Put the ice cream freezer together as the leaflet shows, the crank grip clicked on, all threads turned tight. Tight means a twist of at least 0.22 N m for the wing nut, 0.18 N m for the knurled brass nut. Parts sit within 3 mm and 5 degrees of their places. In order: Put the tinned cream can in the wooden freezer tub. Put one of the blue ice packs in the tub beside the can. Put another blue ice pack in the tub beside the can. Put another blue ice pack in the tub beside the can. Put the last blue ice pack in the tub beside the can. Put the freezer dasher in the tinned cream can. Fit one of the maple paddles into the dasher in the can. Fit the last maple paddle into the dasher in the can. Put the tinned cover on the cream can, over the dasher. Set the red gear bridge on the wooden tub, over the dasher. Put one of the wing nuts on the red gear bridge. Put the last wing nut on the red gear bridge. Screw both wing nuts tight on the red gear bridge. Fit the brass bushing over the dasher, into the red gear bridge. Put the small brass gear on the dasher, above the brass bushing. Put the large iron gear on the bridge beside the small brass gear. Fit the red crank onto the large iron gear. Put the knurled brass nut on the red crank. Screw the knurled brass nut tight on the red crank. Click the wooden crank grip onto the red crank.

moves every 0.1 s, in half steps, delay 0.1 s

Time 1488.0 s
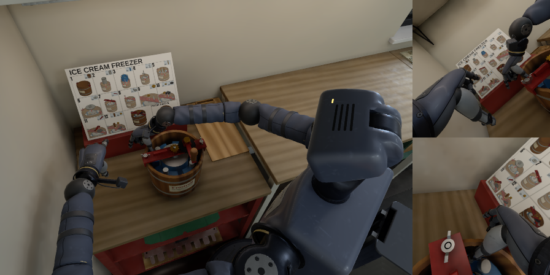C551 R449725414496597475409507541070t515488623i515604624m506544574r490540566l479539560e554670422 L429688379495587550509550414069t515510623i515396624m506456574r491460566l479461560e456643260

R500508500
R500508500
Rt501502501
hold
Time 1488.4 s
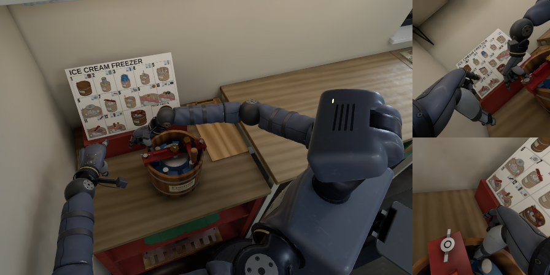C551 R450726414496597475409507542071t515488623i515604624m506544574r490540566l479539560e554670422 L429688379495587550509550414069t515510623i515396624m506456574r491460566l479461560e456643260

Rt500503501
R500504500
R501504502
R503504503t500504501
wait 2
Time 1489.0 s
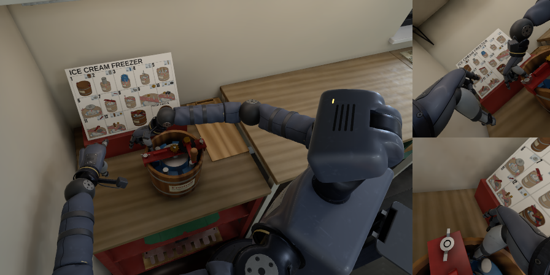C551 R450726414496597475409507542070t516489623i515604624m506544574r490540566l479539560e554670422 L429688379495587550509550414069t515510623i515396624m506456574r491460566l479461560e456643260

hold
Rt498504501
hold
hold
Rt497504501
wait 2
Rt497504501
R500502500
Rt497504501
R499500503
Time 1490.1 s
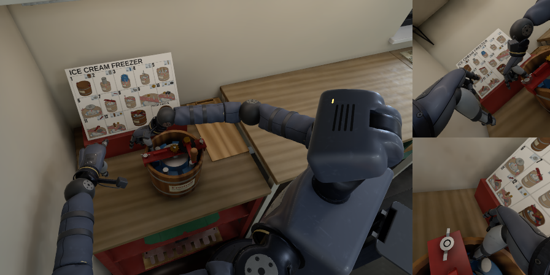C551 R450726414496597475409508542069t515490624i515604624m506544574r490540566l479539560e554670422 L429688379495587550509550414069t515510623i515396624m506456574r491460566l479461560e456643260

hold
R501500502t497504500
R500500500
R500500500
R500498500t499502500
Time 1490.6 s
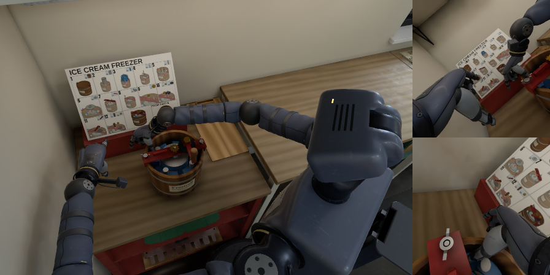C551 R450726414496597475409507542067t513492623i515604624m506544574r490540566l479539560e554670422 L429688379495587550509550414069t515510623i515396624m506456574r491460566l479461560e456643260

Rt500501500
R500496500
R500492500t501502500
R500488500t501499500
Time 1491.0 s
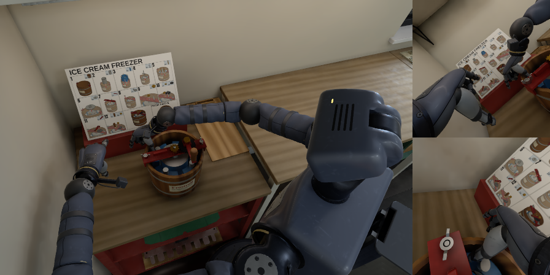C551 R450725414496597475409507542066t513493623i515604624m506544574r490540566l479539560e554670423 L429688379495587550509550414069t515510623i515396624m506456574r491460566l479461560e456643260

R501484502t502497500
R498474501t501496500
R498466501
R497464499
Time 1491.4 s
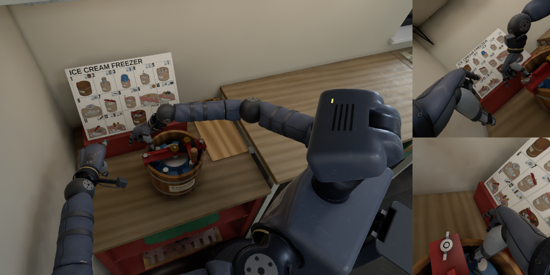C551 R450721414496597475409507542069t515490623i515604624m506544574r490540566l479539560e554669423 L429688379495587550509550414069t515510623i515396624m506456574r491460566l479461560e456643260

R498466501
R499466503
R499466504
R499466503
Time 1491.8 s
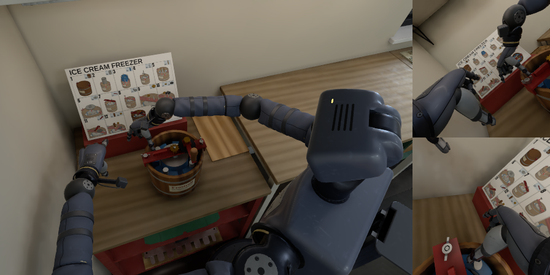C551 R449714415496597475409507542069t515489623i515604624m506544574r490540566l479539560e554665424 L429688379495587550509550414069t515510623i515396624m506456574r491460566l479461560e456643260

R500470500
R500480500
hold
hold
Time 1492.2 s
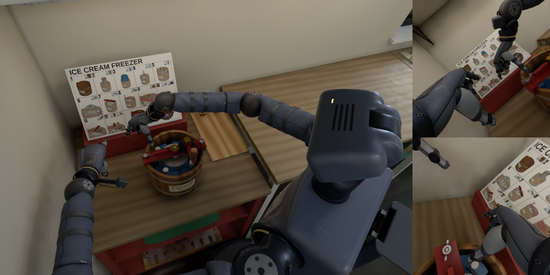C551 R449708415496597475409507542069t515489623i515604624m506544574r490540566l479539560e554663425 L429688379495587550509550414069t515510623i515396624m506456574r491460566l479461560e456643260

hold
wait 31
R501516502
R501532502
R500540500
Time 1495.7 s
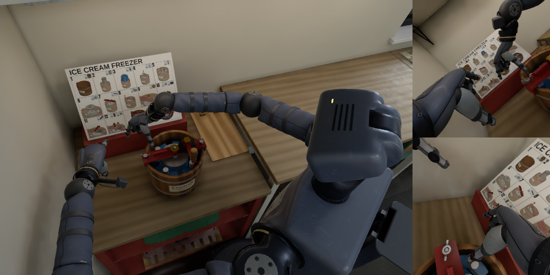C551 R449709415496597475409507542069t515489623i515604624m506544574r490540566l479539560e554663425 L429688379495587550509550414069t515510623i515396624m506456574r491460566l479461560e456643260

R501538497e501510497
R501540497
R502536499
R501534497
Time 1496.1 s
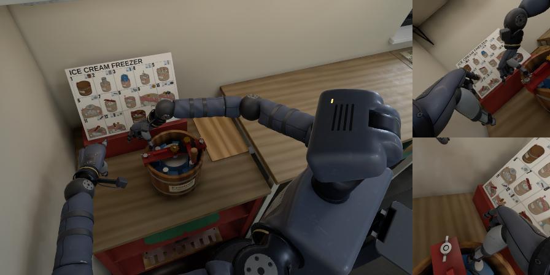C551 R449718415496597475409507542069t515489623i515604624m506544574r490540566l479539560e554666424 L429688379495587550509550414069t515510623i515396624m506456574r491460566l479461560e456643260

R499530498
R499524496
R499518496
R499512498
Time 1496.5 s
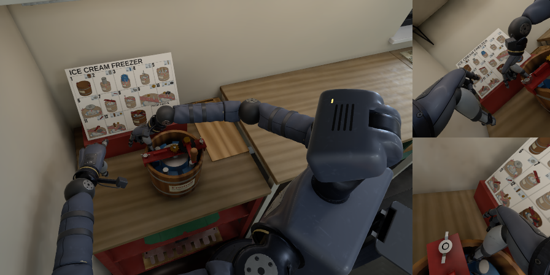C551 R449725414496597475409507542069t515489623i515604624m506544574r490540566l479539560e554670422 L429688379495587550509550414069t515510623i515396624m506456574r491460566l479461560e456643260

R500510500
R500508500
R500510500t501502501
hold
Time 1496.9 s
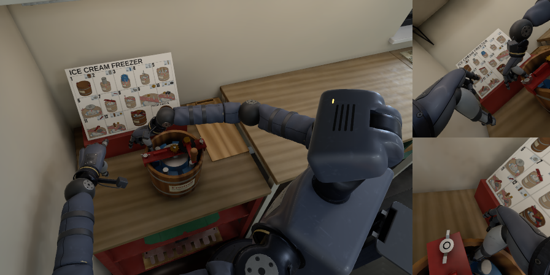C551 R449726414496597475409507542071t515488623i515604624m506544574r490540566l479539560e553670421 L429688379495587550509550414069t515510623i515396624m506456574r491460566l479461560e456643260

hold
R501508502t500505501
R501508502
R501508502t500506502
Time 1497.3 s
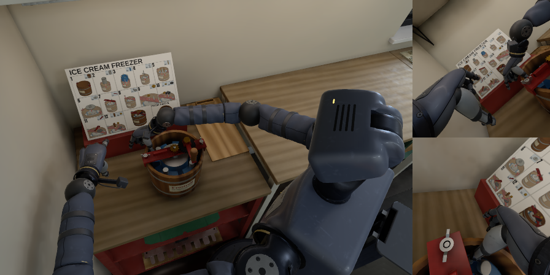C551 R450726414496597475409507541073t516486622i515604624m506544574r490540566l479539560e554670422 L430688379495587550509550414069t515510623i515396624m506456574r491460566l479461560e456643260

R499508504t500508503
R499508504t500508503 L496502501
Rt499508502
Rt499509503
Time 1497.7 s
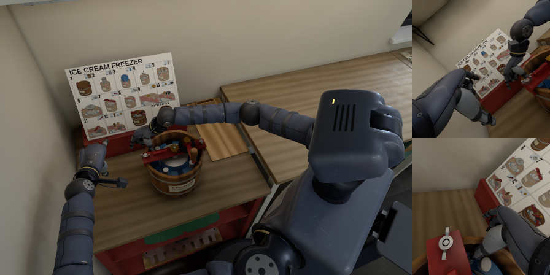C551 R450727414496597475409508542072t516486623i515604624m506544574r490540566l479539560e554671422 L429688379495587550509550414069t515510623i515396624m506456574r491460566l479461560e456643260

hold
Rt498509502
Rt498509502
hold
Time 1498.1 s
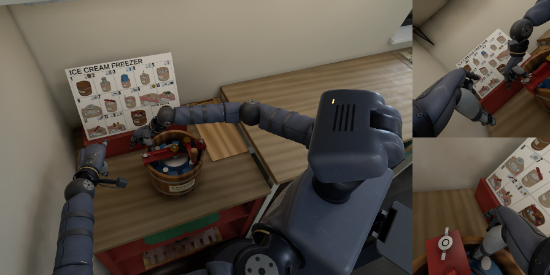C551 R450727414497597474409508541071t516488623i515604624m506544574r490540566l479539560e554670422 L429688379495587550509550414069t515510623i515396624m506456574r491460566l479461560e456643260

Rt498509502
hold
Rt498509502
Rt497509502
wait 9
Rt497508501
Rt497507501
Rt497506500
Rt497505500
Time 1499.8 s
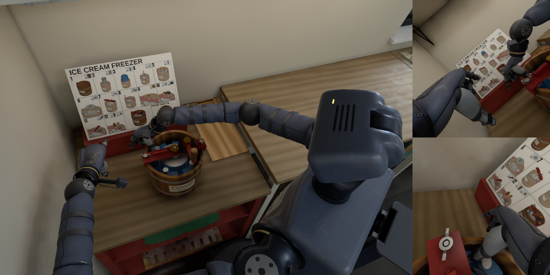C551 R450726414497597474409508542070t515489623i515604624m506544574r490540566l479539560e554670422 L429688379495587550509550414069t515510623i515396624m506456574r491460566l479461560e456643260

hold
hold
hold
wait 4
Rt498505501
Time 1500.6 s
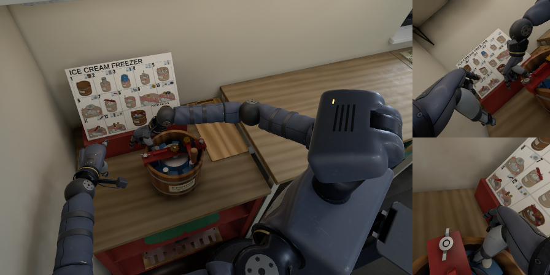C551 R450726414497597474409508542069t515489622i515604624m506544574r490540566l479539560e554670422 L429688379495587550509550414069t515510623i515396624m506456574r491460566l479461560e456643260

hold
hold
hold
hold
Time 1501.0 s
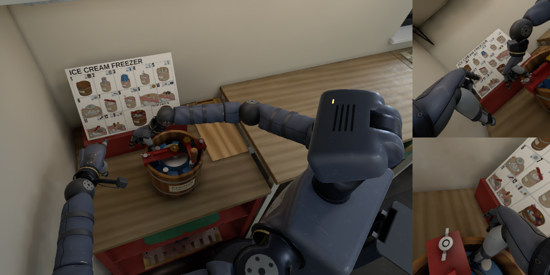C551 R450726414497597474409508542070t514489622i515604624m506544574r490540566l479539560e554670422 L429688379495587550509550414069t515510623i515396624m506456574r491460566l479461560e456643260

hold
R501508502
R501506502
Rt499505501
R499504503
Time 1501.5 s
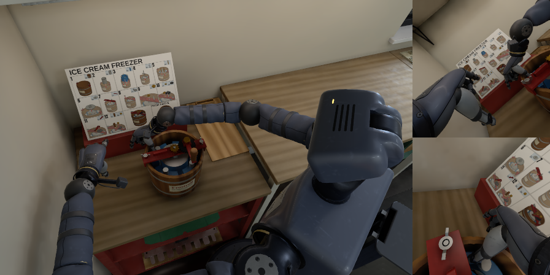C551 R450726414497597474409508542070t514489623i515604624m506544574r490540566l479539560e554670422 L429688379495587550509550414069t515510623i515396624m506456574r491460566l479461560e456643260

hold
Rt500505501
R500502500
Rt500504501
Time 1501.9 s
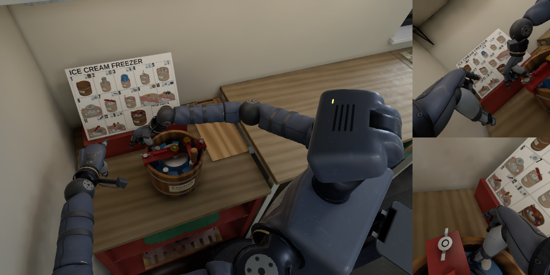C551 R450726414497597475409508542069t514490623i515604624m506544574r490540566l479539560e554670422 L429688379495587550509550414069t515510623i515396624m506456574r491460566l479461560e456643260

R501502502
hold
R500500500
R500498500
R500496500
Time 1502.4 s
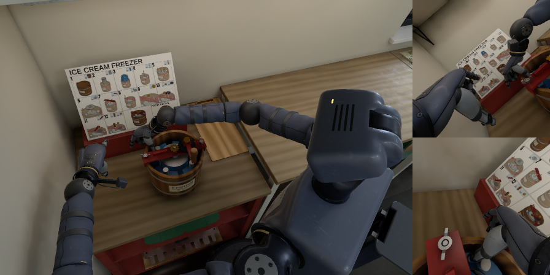C551 R450726415497597475409508542067t515492623i515604624m506544574r490540566l479539560e554670422 L429688379495587550509550414069t515510623i515396624m506456574r491460566l479461560e456643260

R500494500t500502500
R500492500t500498500
R500488500t500496500
R498478501
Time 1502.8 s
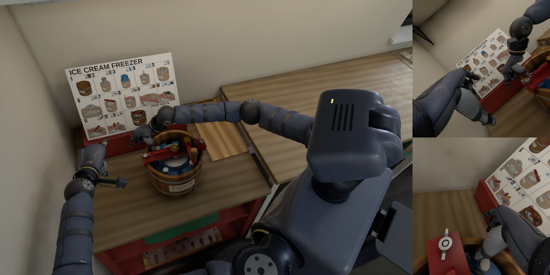C551 R450725415496597475409507542067t515492623i515604624m506544574r490540566l479539560e554670423 L429688379495587550509550414069t515510623i515396624m506456574r491460566l479461560e456643260

R496470501
R496464501
R498464501
R498464501
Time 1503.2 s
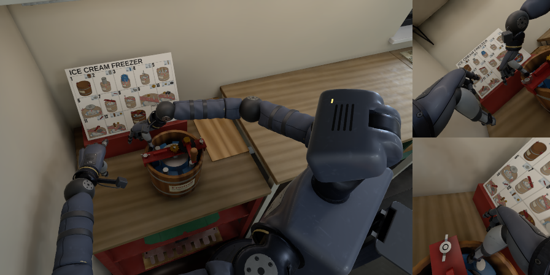C551 R449717415496597475409507542069t514490623i515604624m506544574r490540566l479539560e554667424 L429688379495587550509550414069t515510623i515396624m506456574r491460566l479461560e456643260

R499464503
R499464504
R501468502
R500480500
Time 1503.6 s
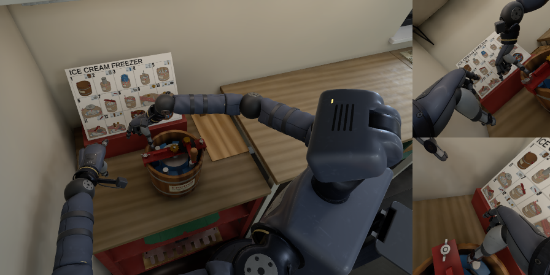C551 R449711415496597475409507542069t514490624i515604624m506544574r490540566l479539560e554664425 L429688379495587550509550414069t515510623i515396624m506456574r491460566l479461560e456643260

Re499488503
hold
hold
hold
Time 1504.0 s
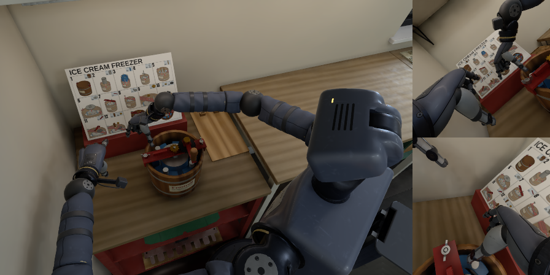C551 R449709415496597475409507542069t514490624i515604624m506544574r490540566l479539560e554662425 L429688379495587550509550414069t515510623i515396624m506456574r491460566l479461560e456643260

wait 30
R503498501501498497500
R518494504504492492500
R537490509508484487500
R548488511513478483500
